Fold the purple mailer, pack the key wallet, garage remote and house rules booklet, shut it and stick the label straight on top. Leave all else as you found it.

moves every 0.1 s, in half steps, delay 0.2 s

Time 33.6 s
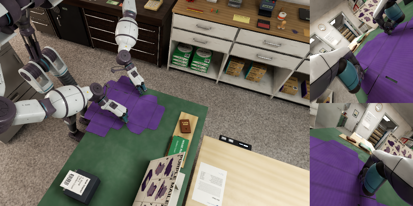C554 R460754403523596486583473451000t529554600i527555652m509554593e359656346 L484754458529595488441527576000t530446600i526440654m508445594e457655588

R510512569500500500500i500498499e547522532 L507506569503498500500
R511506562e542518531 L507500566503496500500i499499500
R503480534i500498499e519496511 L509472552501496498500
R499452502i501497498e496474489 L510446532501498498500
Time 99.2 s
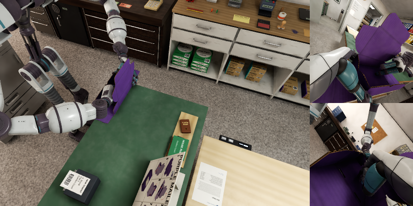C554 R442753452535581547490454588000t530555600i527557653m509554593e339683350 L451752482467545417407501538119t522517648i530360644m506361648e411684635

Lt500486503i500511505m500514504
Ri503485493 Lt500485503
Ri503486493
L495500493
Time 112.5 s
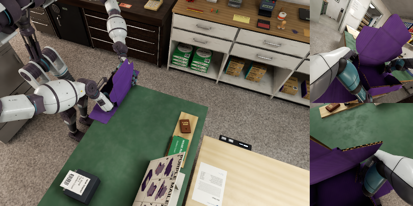C554 R438752437512574566541557429000t530554600i526560654m509554593e353646342 L450751481466545418408500539119t523516649i529361646m506362650e414682635

R497500497
R487498484498494506500i500501500
R477498468492488512500
R477498457492486512500i499500500
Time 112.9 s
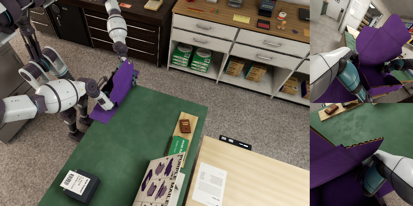C554 R439752438516573567540557428000t530554600i526560654m509554593e354647342 L450751481466545418408500538119t523516649i529361646m506362650e414681635

R481496455495488509500i500501500e481468489 L498500499
R487478460496492507500i500501500
R492462469496494507500i500499500
R494470485i500501500
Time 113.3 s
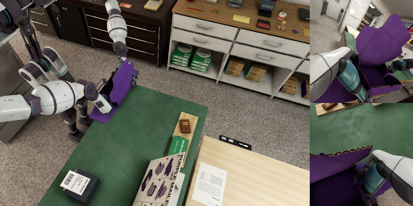C554 R434752431505576564542557429000t530554600i526560654m509554593e350642340 L450751481466545418408500538119t523516649i529361646m506362650e414682635

R498488496i500501500
Ri500499500
R500500500500498500500
R500500500 Lt499479504
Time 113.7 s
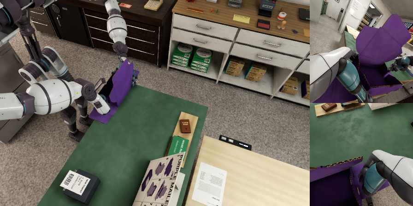C554 R432746427501578563542557429000t530554600i526560653m509554593e347637339 L450751481466545418408500539119t523516649i529361646m506362650e414682635

Ri500501500
Ri500499500
Ri500501500
R498500499i500499500 L498500499
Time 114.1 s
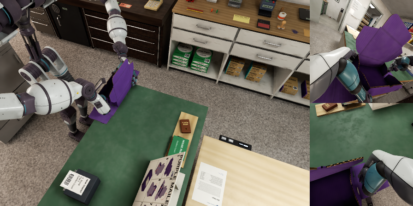C554 R432746427500578563542557430000t530555600i526559653m509554593e348637339 L450751481466545418408500539119t522516649i529361646m506362650e414682635

Ri500501500
hold
hold
R483478483i500501500
R468458467e445472482
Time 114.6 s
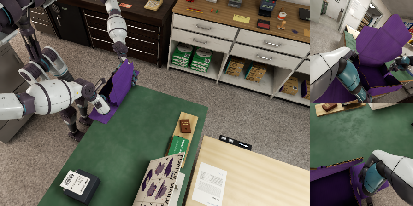C554 R432746426500578563542557430000t530554600i526560654m509554593e347637339 L450751481466545418408500539119t522516649i529361646m506361650e414681634

R456454465e433470480
R448466477
R447472482
R455474485
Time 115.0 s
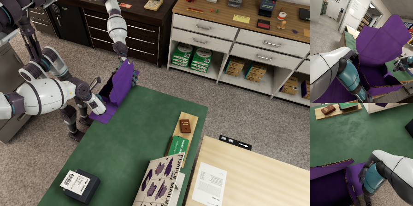C554 R428741422501578563542557429000t530554600i526559653m509554593e338632336 L450751481466545418408500539119t522516649i529361646m506361650e414681634

R471484491 L500500500
hold
hold
hold
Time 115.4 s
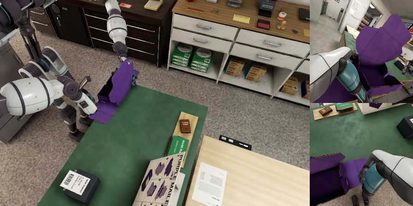C554 R417735418501578563542557429000t530554600i526559653m509554593e326631333 L450751481466545418408500539119t522516649i529361646m506361650e414681634

hold
Rt500501500
Rt500502504i499512503m499500504
Rt497491535i498529506m498504524
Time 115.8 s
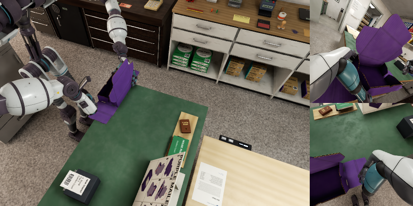C554 R417735418500578563542557430000t530554600i526559653m509554593e326631333 L450751481465545418408500539119t522516649i529361646m506361650e414681634

Rt494462552i498555503m497530550
Rt493440546i503556500m498558554
Rt494441521i505539497m499570536
Rt498466502i503523495
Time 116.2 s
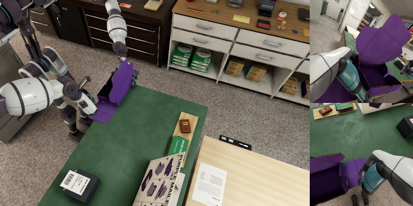C554 R417735418500578563542557430004t527547632i524584659m507559619e326631333 L450751481466545418408500539119t522516649i529361646m506361650e414681634

Rt499486498i503512497m500524501
Rt500495498m500508499
hold
Ri500501500
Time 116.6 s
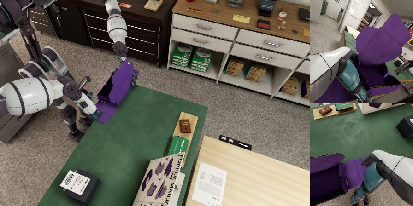C554 R417735418500578563542557430117t522490653i528626654m506627655e326631333 L450751481466545418408500539119t522516649i529361646m506361650e414681634

hold
Rt500499500
hold
hold
hold
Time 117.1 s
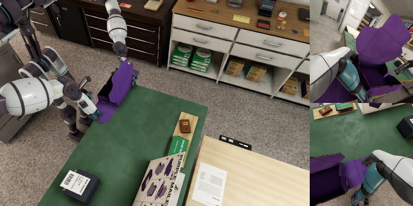C554 R417735418500578563542557430119t522486651i530628654m506630654e326631333 L450751481466545418408500539119t522516649i529361646m506361650e414681634

hold
hold
hold
hold
Lt501479504i500508503
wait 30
R494504492507498511500t500508501i500498500m500498500
R489508485513496522500t500511502i500495501m500494500
R481506482519494527500t500513501i500492500m500491500e500488500
R470504485521496525500t500512501i500494499m500490500e493490499
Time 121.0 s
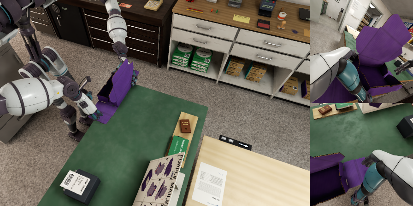C554 R417735418498577564541559431119t522487652i530627654m506630654e326631333 L450751481466545418408500539119t522516649i530361646m506362650e414681634

R452504491522498524500t500511500m500489500
R436504498522500524500t499511500i500495499m500489500
R425504502522506521500t499511500i500493500m500489500
R421510506521510518500t500512500i500490500m500489500
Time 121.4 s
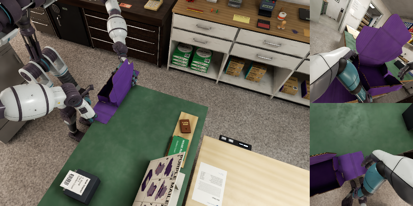C554 R410736416483565574531575441094t522503653i529617655m506619654e324630333 L450752481465545418408500539119t522516649i529361646m506362650e414681634

R428520507518512513500t500510500i500489500m500489500
R448522506515514507500t500509500i500489500m500489500e442524501
R472516502507510504500t500508500i500489500m500489500e460518500
Rt500508500i500489500m500489500
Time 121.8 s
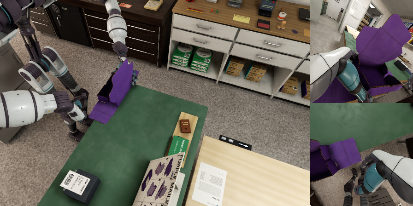C554 R394738417481551584517586452069t521516653i529606655m506605654e311633332 L450751481466545418408500539119t522516649i530361646m506362650e414681634

Rt500507500i500489500m500494500
R502500501t500502500i500495500m500495500
Rt500502500i500496500m500496500
Rt501503499i500496499m500497500
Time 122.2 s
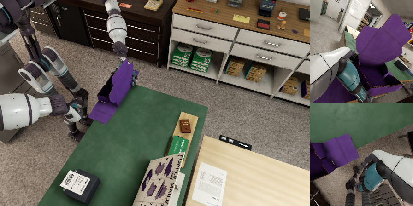C554 R391739417484548586514588454048t521525653i529594655m506593654e307635332 L450751481466545418408500539119t522516649i530361646m506362650e414681634

R500504500500502500500t500501500i500498500m500499500
R504528501500510497500t500502500i500498500m500499500
R507554501498520496500t500499500i501501500
R508568499498526496500
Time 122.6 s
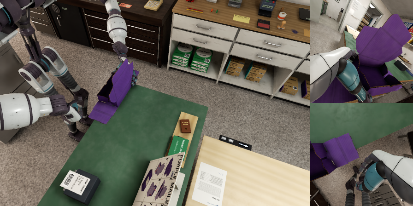C554 R391740417484548586513588454039t522529653i529587654m506589654e307635332 L450751481466545418408500539119t522516649i530361646m506362650e414681634

R513564498497526495500
R517546496498526493500m500501500
R525526495496528492500
R532512493495528490500e503502500
